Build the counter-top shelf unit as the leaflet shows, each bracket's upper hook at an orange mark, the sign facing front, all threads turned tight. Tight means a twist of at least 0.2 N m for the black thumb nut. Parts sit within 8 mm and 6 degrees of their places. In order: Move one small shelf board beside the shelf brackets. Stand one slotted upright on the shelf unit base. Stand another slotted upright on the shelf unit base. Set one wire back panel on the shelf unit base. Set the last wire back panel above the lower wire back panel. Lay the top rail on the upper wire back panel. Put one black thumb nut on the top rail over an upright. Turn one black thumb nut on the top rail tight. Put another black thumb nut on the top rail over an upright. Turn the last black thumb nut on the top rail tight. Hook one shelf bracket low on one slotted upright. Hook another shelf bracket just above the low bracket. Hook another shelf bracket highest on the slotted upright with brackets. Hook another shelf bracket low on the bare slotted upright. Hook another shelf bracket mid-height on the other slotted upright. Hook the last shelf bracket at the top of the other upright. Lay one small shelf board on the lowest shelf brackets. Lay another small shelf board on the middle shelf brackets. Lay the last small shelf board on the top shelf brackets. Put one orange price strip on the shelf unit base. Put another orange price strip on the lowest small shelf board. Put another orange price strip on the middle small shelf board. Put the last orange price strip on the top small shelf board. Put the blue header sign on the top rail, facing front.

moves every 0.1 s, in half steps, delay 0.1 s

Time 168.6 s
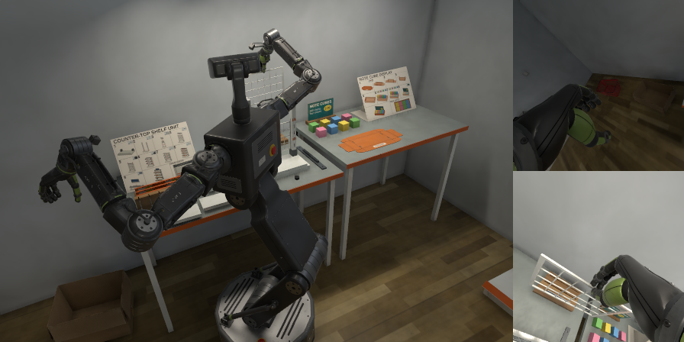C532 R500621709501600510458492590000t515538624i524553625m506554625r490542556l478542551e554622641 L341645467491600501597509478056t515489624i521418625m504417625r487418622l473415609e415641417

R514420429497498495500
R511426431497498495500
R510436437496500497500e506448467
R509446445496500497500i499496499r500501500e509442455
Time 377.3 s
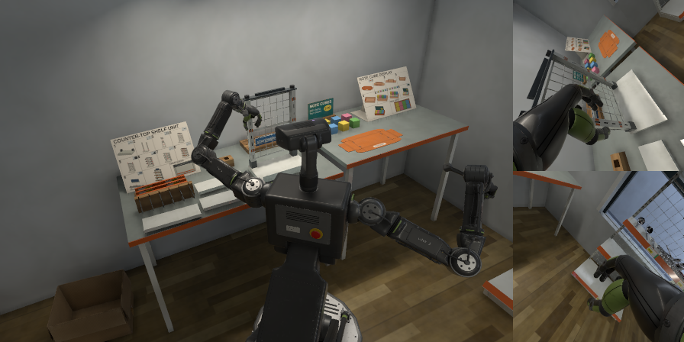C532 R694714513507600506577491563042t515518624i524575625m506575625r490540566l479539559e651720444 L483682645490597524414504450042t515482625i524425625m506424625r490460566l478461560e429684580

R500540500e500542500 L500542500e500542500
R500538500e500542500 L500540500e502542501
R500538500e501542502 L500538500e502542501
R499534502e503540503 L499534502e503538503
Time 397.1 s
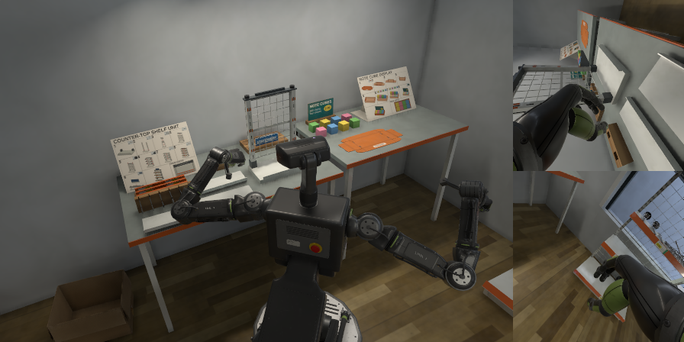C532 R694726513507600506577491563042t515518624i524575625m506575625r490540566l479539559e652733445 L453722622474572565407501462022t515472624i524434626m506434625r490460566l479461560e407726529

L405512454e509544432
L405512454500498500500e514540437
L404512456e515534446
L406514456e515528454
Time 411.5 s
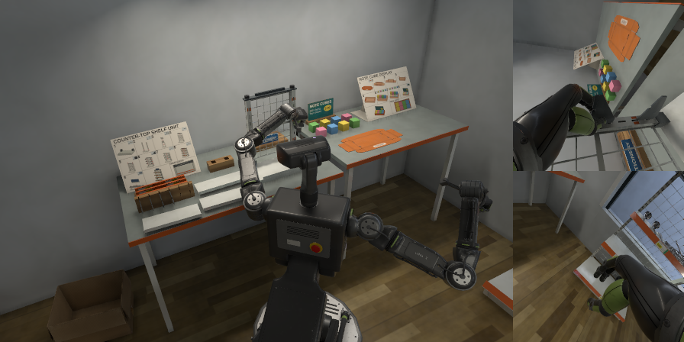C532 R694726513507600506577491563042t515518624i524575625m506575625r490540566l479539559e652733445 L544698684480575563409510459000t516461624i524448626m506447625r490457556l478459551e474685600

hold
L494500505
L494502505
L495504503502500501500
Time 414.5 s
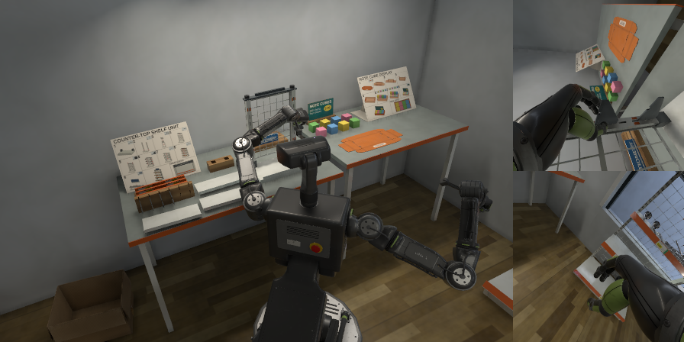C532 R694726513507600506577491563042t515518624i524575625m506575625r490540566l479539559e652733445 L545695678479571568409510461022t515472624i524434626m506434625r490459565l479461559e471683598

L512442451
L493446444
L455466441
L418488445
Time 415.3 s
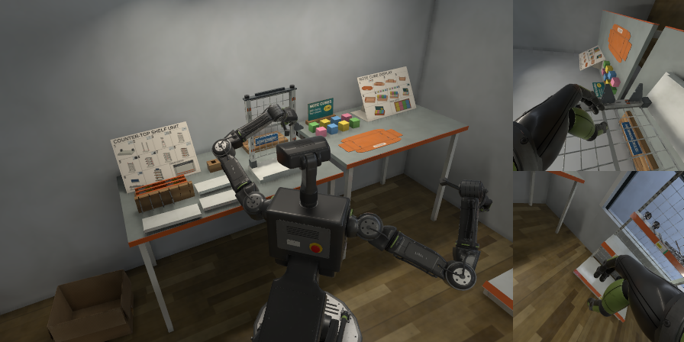C532 R694726513507600506577491563042t515518624i524575625m506575625r490540566l479539559e652733445 L519688655478570568409509460022t515472624i524434626m506434626r490460566l479461559e445682588

L403528455
L401530455498500501500
L401532455
L403530455
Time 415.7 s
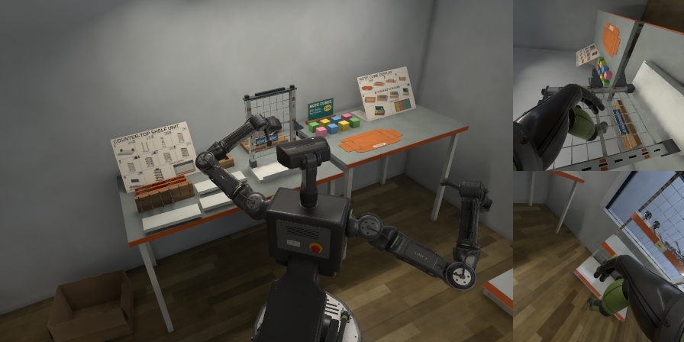C532 R694726513507600506577491563042t515518624i524575625m506575625r490540566l479539559e652733445 L498694644477570567409508460022t515472624i524434626m506434626r490460566l479461559e427693577

L404530456497500503500
L404530456
L403530455
L403530455498498501500
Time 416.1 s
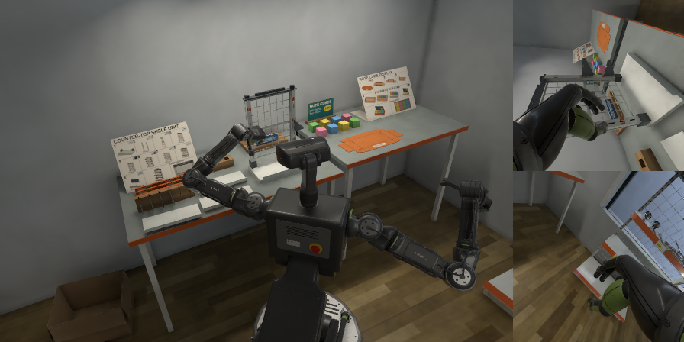C532 R694726513507600506577491563042t515518624i524575625m506575625r490540566l479539559e652733445 L480700635476570567408507460022t515472624i524434626m506434626r490460566l479461559e414705562

L404528456
L406530458498500501500
L406530456e482568426
L404530456497500503500
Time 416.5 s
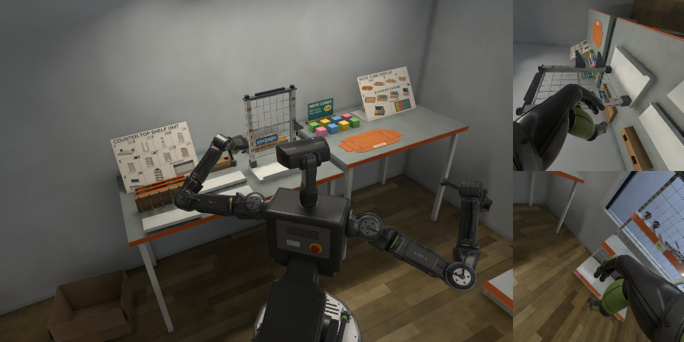C532 R694725513507600506577491563042t515518624i524575625m506575625r490540566l479539559e652733445 L457707624476571566408506460022t515472624i524434626m506434626r490460566l479461559e408719544

L406528456
L404528456
L404530456499498502500
L404530456e511550447
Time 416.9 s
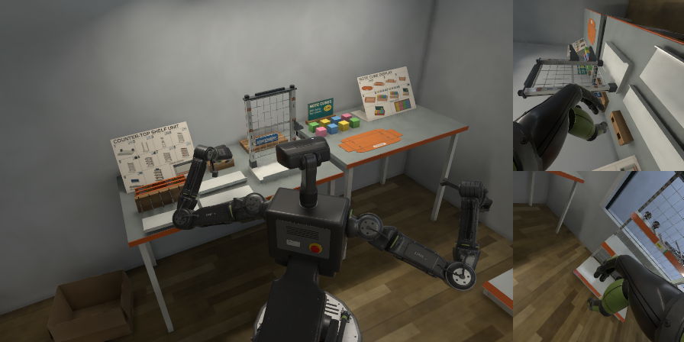C532 R694726513507600506577491563042t515518624i524575625m506575625r490540566l479539559e652733445 L438712615474571566409504460022t515472624i524434626m506434626r490460566l479461559e408731529

L406528456e513546454
L406530456497500503500e514538460
L406530456
L406532456
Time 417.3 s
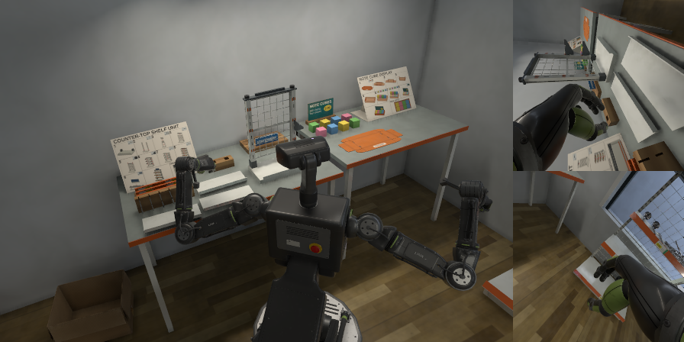C532 R694725513507600506577491563042t515518624i524575625m506575625r490540566l479539559e652733445 L415719604474571566408503460022t515472624i524434626m506434626r490460566l479461559e411740520

L406534456499498502500
L408536457e511518476
L408540457499500504500e509516482
L412546460
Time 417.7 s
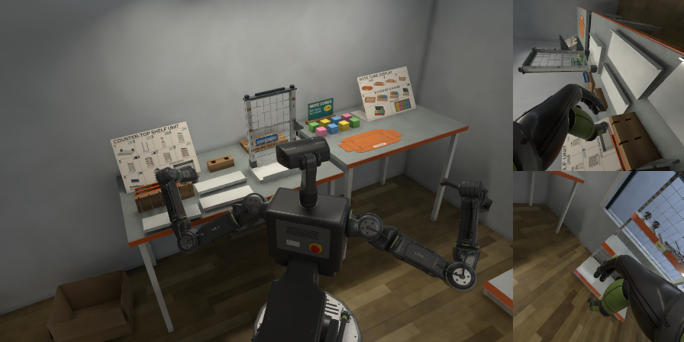C532 R694726513507600506577491563042t515518624i524575625m506575625r490540566l479539559e652733445 L395728594473570566408502460022t515472624i524434626m506434626r490460566l479461559e414744515

L417550462498498501500
L430550467498498501500
L447542474
L467528484
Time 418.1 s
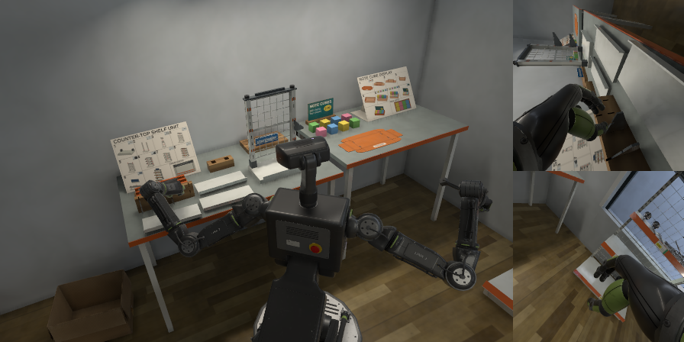C532 R694725513507600506577491563042t515518624i524575625m506575625r490540566l479539559e652733445 L382736588472571565408501460022t515472624i524434626m506434626r490460566l479461559e415745511

L485512494
hold
hold
L501498502499500502500
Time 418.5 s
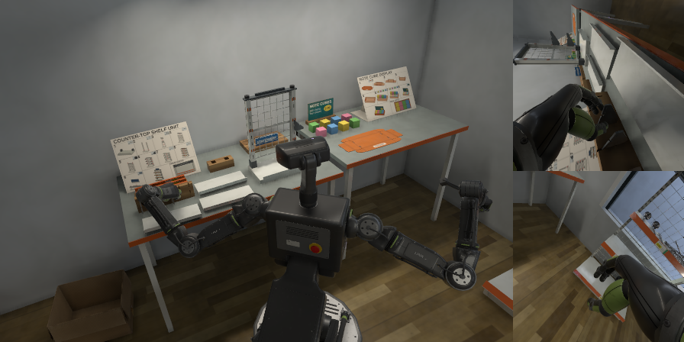C532 R694725513507600506577491563042t515518624i524575625m506575625r490540566l479539559e652733445 L379738587472571565409501459022t515472624i524434626m506434626r490460566l479461559e415746511

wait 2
L502498501
L501500502
L499506512499500502500
L495514526
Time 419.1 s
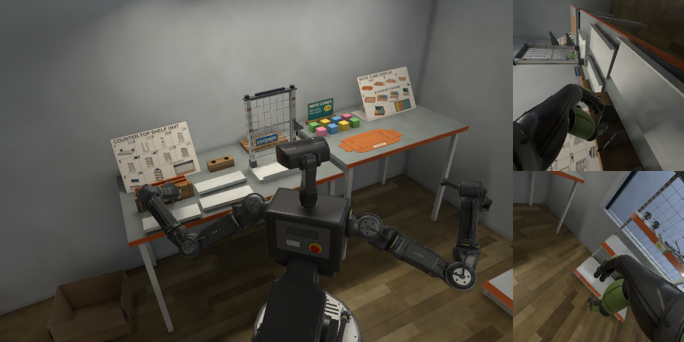C532 R694725513507600506577491563042t515518624i524575625m506575625r490540566l479539559e652733445 L379738587471571565409500460022t515472624i524434626m506434626r490460566l479461559e415746511

L493520531499502502500
L493522531499502504500
L494520527
L494518521
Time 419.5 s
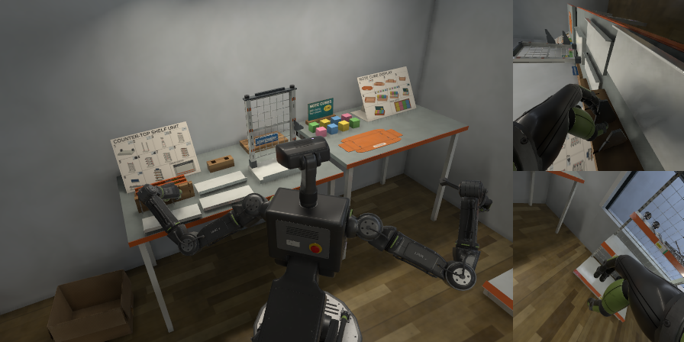C532 R694725513507600506577491563042t515518624i524575625m506575625r490540566l479539559e652733445 L378743593471571565408498461022t515472624i524434626m506434626r490460566l479461559e414745514

L497510512
L499502504
hold
Lt500495500i500506500m500505500
hold
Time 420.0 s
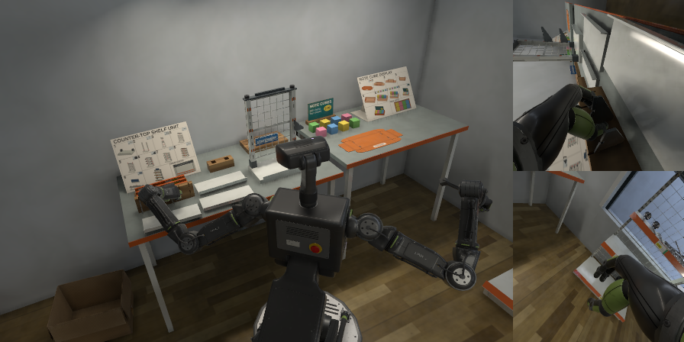C532 R694725513507600506577491563042t515518624i524575625m506575625r490540566l479539559e652733445 L377745595470570565408498461021t515471625i524435626m506435626r490460566l479461559e414746515

Lt500495500i500506500m500505500
Lt500495500i500507500m500506500
Lt500495500i500506500m500505500
Lt500495500i500507500m500506500
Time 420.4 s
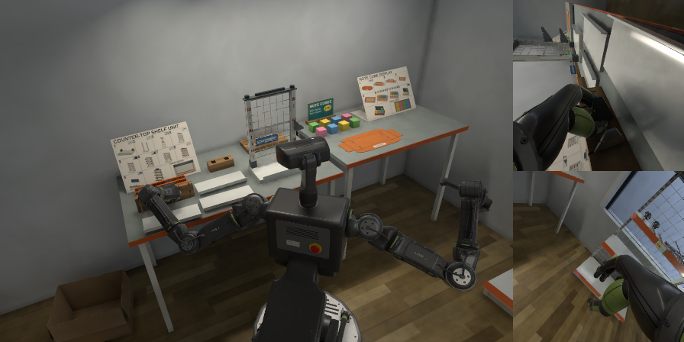C532 R694725513507600506577491563042t515518624i524575625m506575625r490540566l479539559e652733445 L377745595470570565408498460006t515464625i524444626m506442626r490460566l479461559e414746515

Lt500495500i500506500m500506500
Lt500495500m500506500
Lt500497499i499504498m500501499
Lt501493497i498504498m500502498r500500499l500500499
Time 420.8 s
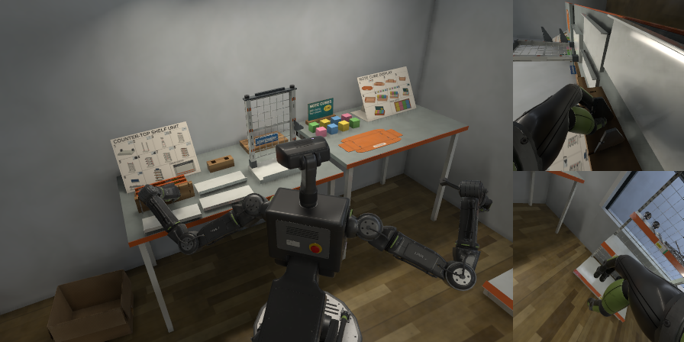C532 R694725513507600506577491563042t515518624i524575625m506575625r490540566l479539559e652733445 L377745595470570565408498460000t515463625i524449626m506447626r490460566l479461559e414746514

Lt501487495i498505498m500503497r500500497l501500497
Lt502485494m500504497
Lt502486495i499503498m500503498r500500497
Lt502487496r500500497l501500498
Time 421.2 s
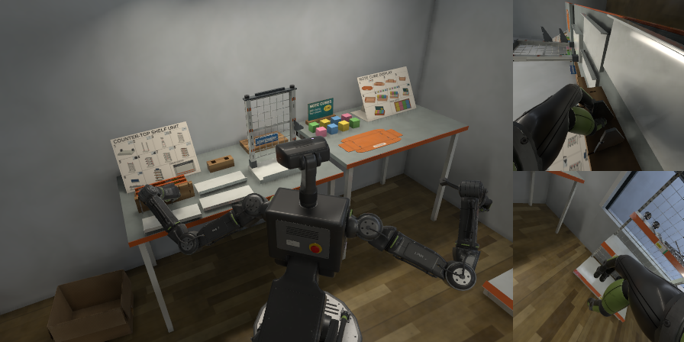C532 R694725513507600506577491563042t515518624i524575625m506575625r490540566l479539559e652733445 L377745595470570565408498460000t515463624i523450626m506448624r490460562l479461557e414746514

Ll500500498
L505498504r500500497l500500498
Lr500500497l500500498
hold
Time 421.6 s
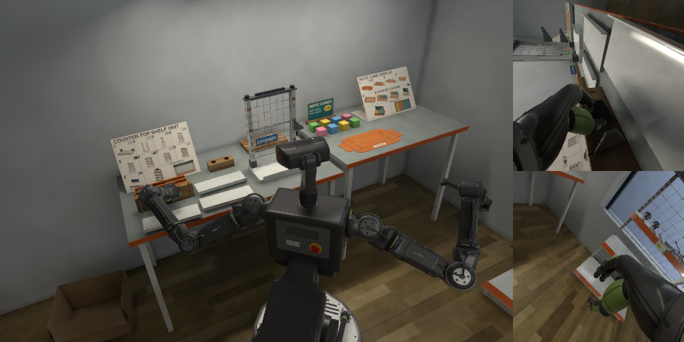C532 R694725513507600506577491563042t515518624i524575625m506575625r490540566l479539559e652733445 L377745595470570565408498460000t515463625i523450626m506448624r491460559l479461554e414746514

Lr500499498l500499498
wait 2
Lm500502499r499499499l500499499
hold
L502488499
L506478493r500499499l500499499
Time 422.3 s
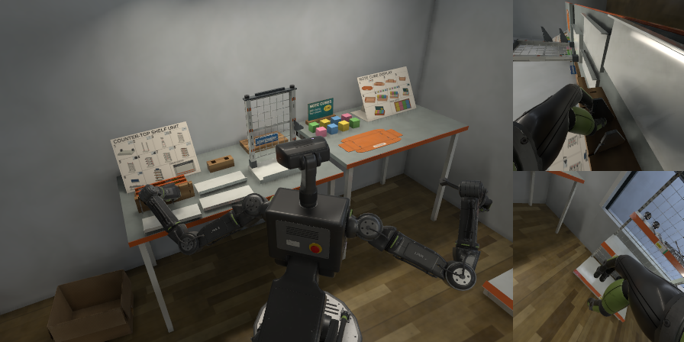C532 R694725513507600506577491563042t515518624i524575625m506575625r490540566l479539559e652733445 L377744595470570565408498460000t515463625i523450626m506448624r490459557l478459552e414746514

L512478481
L520482466
L533476472e509512484
L548466491t502487495i500502499r500499499
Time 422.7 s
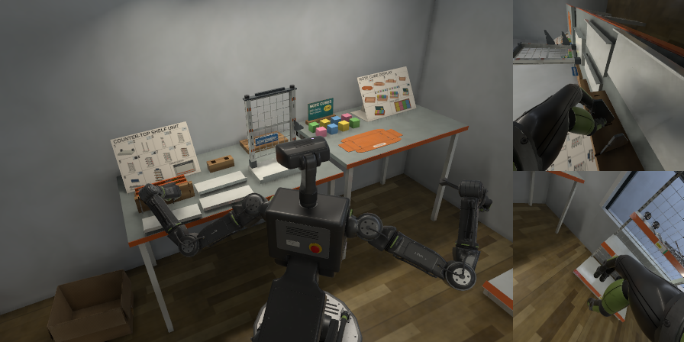C532 R694725513507600506577491563042t515518624i524575625m506575625r490540566l479539559e652733445 L382740590470570565408498460000t514462625i523450625m507447624r490458556l478458551e415747511

L566460515499500498500
L582456534
L591454545499502498500
L593456546499502498500
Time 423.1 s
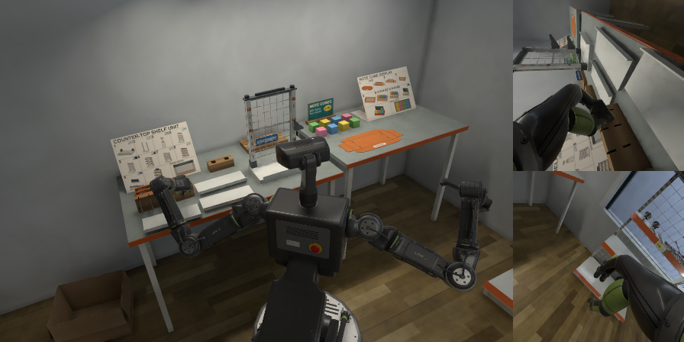C532 R694725513507600506577491563042t515518624i524575625m506575625r490540566l479539559e652733445 L398731595471571564408498460000t514462624i523450625m507447624r490457556l478458551e415746512

L591456545499500498500e489486530
L591456545499500498500e486480540
L591456547499500496500
L591458547
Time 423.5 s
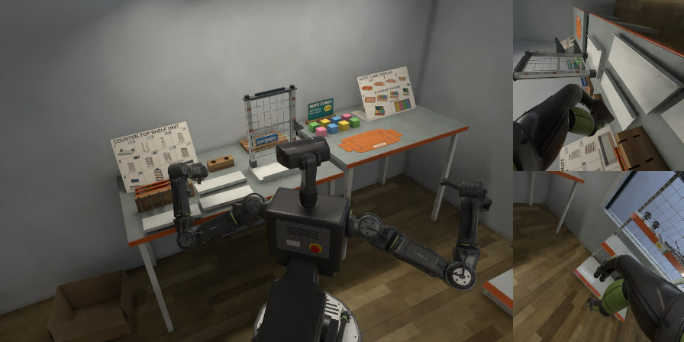C532 R694726513507600506577491563042t515518624i524575625m506575625r490540566l479539559e652733445 L418722605472572563408499460000t514462624i524450625m507447624r490457556l478458551e412741520

L588456548499502498500
L588458550499502498500
L589458553e489450566
L589458553499500498500t503487495i500501499
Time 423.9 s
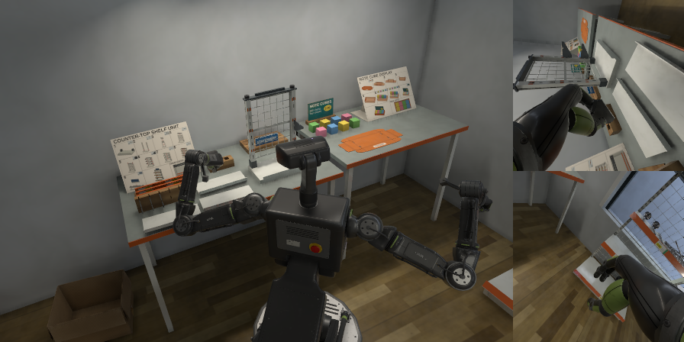C532 R694726513507600506577491563042t515518624i524575625m506575625r490540566l479539559e652733445 L438713615473574562408500460000t514462624i524450625m507447624r490457556l478458551e408730532

L587458552
L587458552501500498500
L587458552501500498500
L589458553499500498500
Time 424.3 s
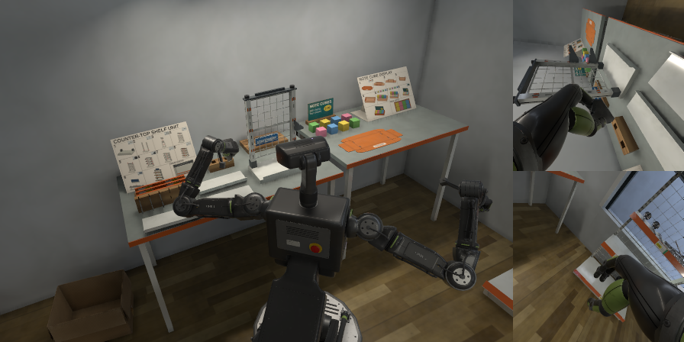C532 R694725513507600506577491563042t515518624i524575625m506575625r490540566l479539559e652733445 L459704628474575561408501460000t515462624i524450625m507447624r490457556l478458551e409716548

L589458553
L587458552501502498500
L587458552501500496500
L587460552499500496500
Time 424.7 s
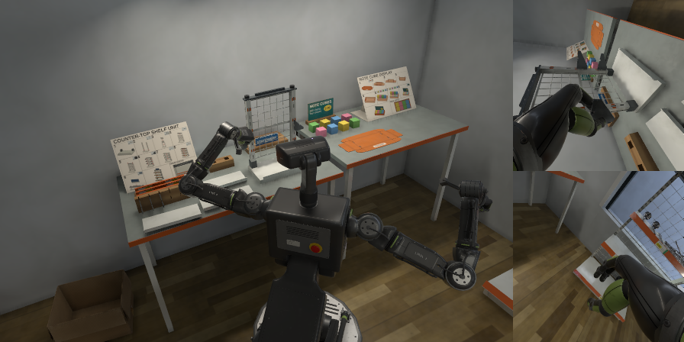C532 R694726513507600506577491563042t515518624i524575625m506575625r490540566l479539559e652733445 L478695639476576561408503460000t515462624i524450625m507447624r490457556l478458551e416702564

L586460554e555436564
L588458555e560436559
L587456552501500498500t504487496m499504499e566442554
L587460552
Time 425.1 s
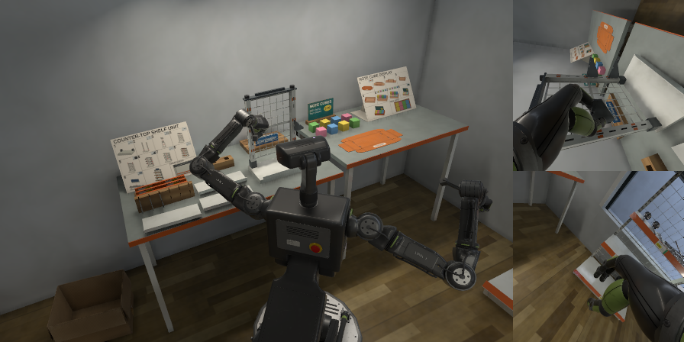C532 R694726513507600506577491563042t515518624i524575625m506575625r490540566l479539559e652733445 L498686650477577560408504460000t515462624i524450625m506447625r490457556l478458551e430689578

L585458552499500498500
L587458552
L587460552501500498500
L585460552501500498500
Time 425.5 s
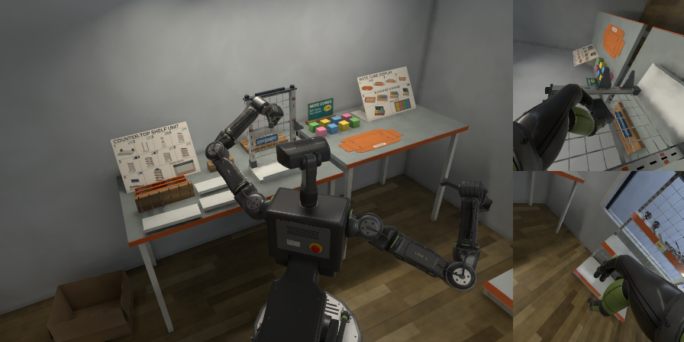C532 R694726513507600506577491563042t515518624i524575625m506575625r490540566l479539559e652733445 L517678661478578559408504460000t515462624i524450625m506447625r490457556l478458551e448679588

L585458552501500496500e599460526
L585458552e607460518
L583458551501500498500e618466511
L577458549501500498500
